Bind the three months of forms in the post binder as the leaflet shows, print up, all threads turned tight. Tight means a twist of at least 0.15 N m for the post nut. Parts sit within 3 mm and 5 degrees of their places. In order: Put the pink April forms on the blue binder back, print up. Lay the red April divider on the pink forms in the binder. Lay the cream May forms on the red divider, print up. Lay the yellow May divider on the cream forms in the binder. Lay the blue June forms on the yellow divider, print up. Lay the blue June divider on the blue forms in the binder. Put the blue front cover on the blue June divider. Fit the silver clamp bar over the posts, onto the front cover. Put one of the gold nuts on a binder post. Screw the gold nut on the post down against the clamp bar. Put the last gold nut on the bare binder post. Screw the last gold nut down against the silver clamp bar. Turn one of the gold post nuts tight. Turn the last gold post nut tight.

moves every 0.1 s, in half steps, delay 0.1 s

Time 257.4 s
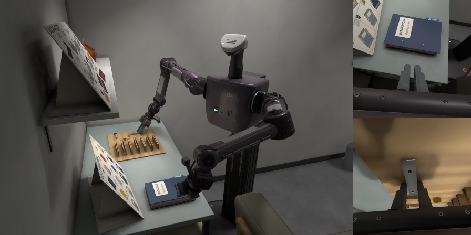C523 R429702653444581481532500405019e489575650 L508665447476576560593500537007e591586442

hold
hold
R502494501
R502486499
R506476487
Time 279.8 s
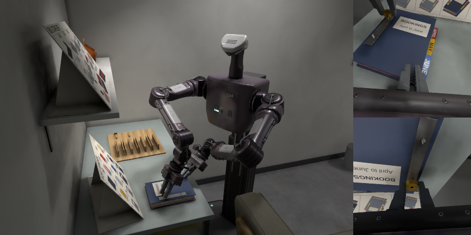C523 R485692472460588475552499415024e479596546 L510695510433561459448500585007e573625456

R498512501
hold
hold
R499502502500500500513
hold
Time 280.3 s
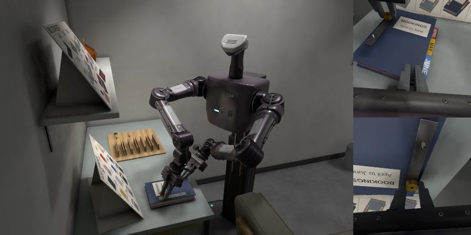C523 R485693472460588475552500415022e479597545 L510695510433561459448500585007e573625456

hold
R499500502
hold
hold
R504498501506500493500
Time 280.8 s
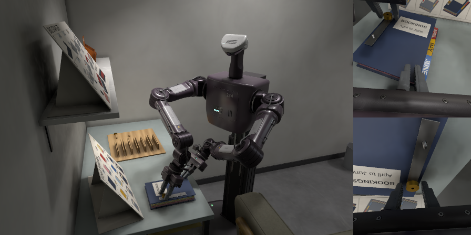C523 R485694472460588475552500415036e479597545 L510695510433561459448500585007e573625456

R504498501515498477500
R505498504527478470500
R505496506537442473500
R505498504538414476500
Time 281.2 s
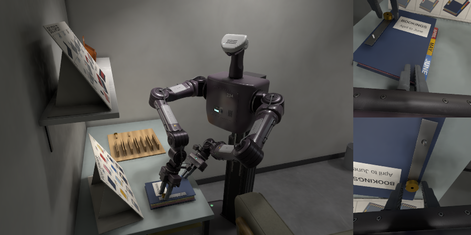C523 R486694473474595484558502419036e479597546 L510695510433561459448500585007e573625456

R506504502533404472500
R505504504526402476500
R503500503512402489500
R501498502503404497500
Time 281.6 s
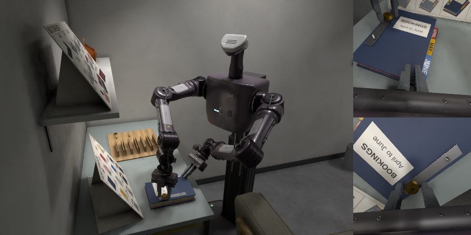C523 R487694473498600500597502475036e484594541 L510695510433561459448500585007e573625456

R503500503500404500500e514472489
R501500502500404500500
R499500502500404500500e508488494
R501500502500402500500e503500497
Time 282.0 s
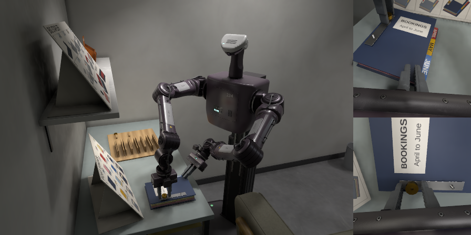C523 R487694473499600500588500547036e486588539 L510695510433561459448500585007e573624456

R499498502500402500500e503504497
R499498502500404500500e506502495
R501500502500404500500
R501500502500404500500
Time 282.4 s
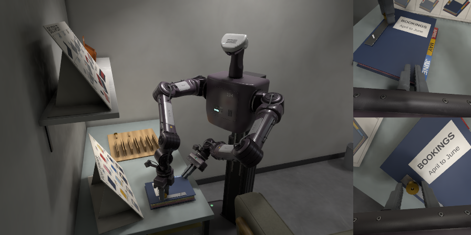C523 R487694473500600500534500594036e487587539 L510695510433561459448500585007e573624456

R501498502500404500500
R501498502502426501464
R499498502500464500500
hold
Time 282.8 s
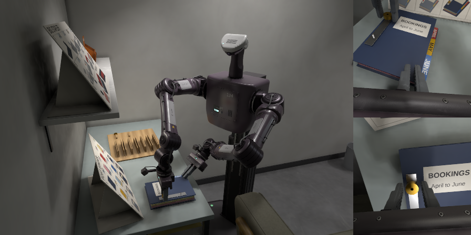C523 R487695473499600500468499595036e490582537 L510695510433561459448500585007e573624456

hold
hold
hold
R501500502500528500500
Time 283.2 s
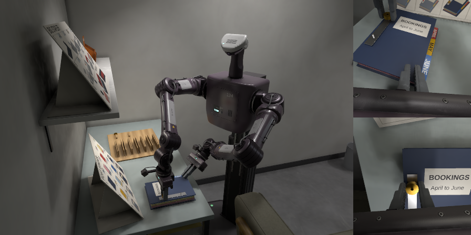C523 R487694473500600500464500593024e490582537 L510695510433561459448500585007e573624456

R501500502500574500500
R501500502500606500500
R501500502500618500500
R501500502500618500500
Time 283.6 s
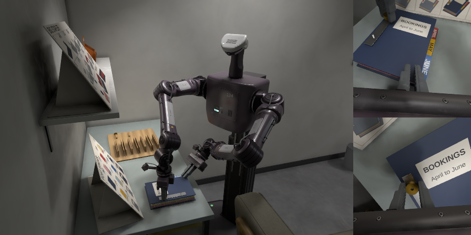C523 R487694473499600500522500597024e487586538 L510694510433561459448500585007e573624456

R502500501498618499500
R502500501498618499500
R502500501498618499500
R501500502500618500500
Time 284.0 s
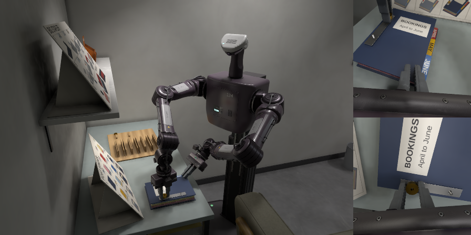C523 R487695473500600500590500543023e484593540 L510694510433561459448500585007e573624456

R501500502500618500500
R501500502499618502500e500522500
R501500502499618502500e503510497
R501498502500618500500e504508495
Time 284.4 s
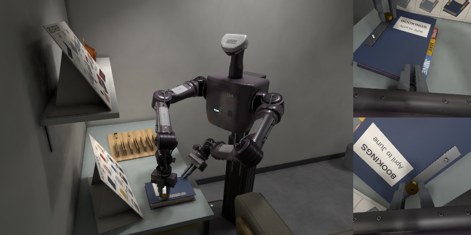C523 R487695473499600500590501456023e483599542 L510694510433561459448500585007e573624456

R501498502500618500500e504502499
R501498502498618501500e501498498
R501498502499618502500e504504495
R501498502500618500500e506502495
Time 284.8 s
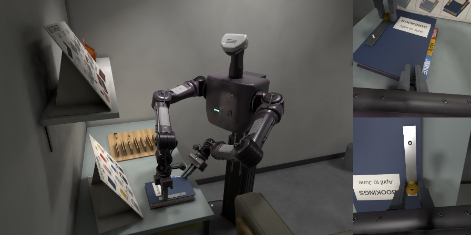C523 R487695473499600500522500402023e483599542 L510694510433561459448500585007e573624456

R501498502500618500500e506500495
R501498502500618500500e506496495
R501498502500618500500e504504499
R501498502499618502500e504504499
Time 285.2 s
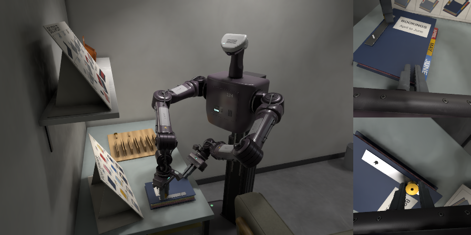C523 R487695473500600501437500422023e483599542 L510694510433561459448500585007e573624456

R501498502499618502500e504502499
R501498502498618499500e500504500
R501498502498618499500e501502498
R501498502500618500500e506496493
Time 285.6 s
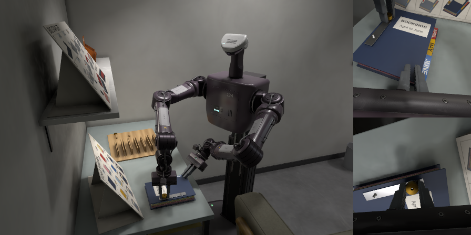C523 R487695473500600500400500500023e483600542 L510694510433561459448500585007e573624456

R502498501500618500500
R502498501500618500500
R499498502500618500500
R499498502500592500500e503516503
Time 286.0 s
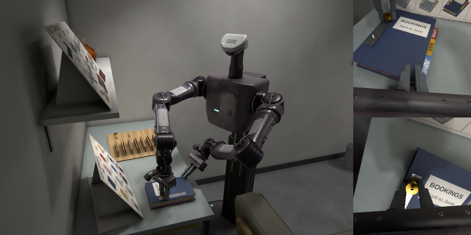C523 R487695473500600501438499578022e483602542 L510694510433561459448500585007e573624456

R499498502500544500500
hold
hold
hold
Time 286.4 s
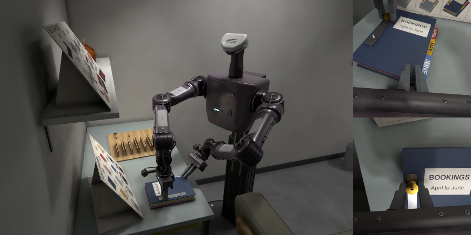C523 R487695473500600501464499593022e483604543 L510694510433561459448500585007e572624457

R499498502499500502512
hold
hold
hold
hold
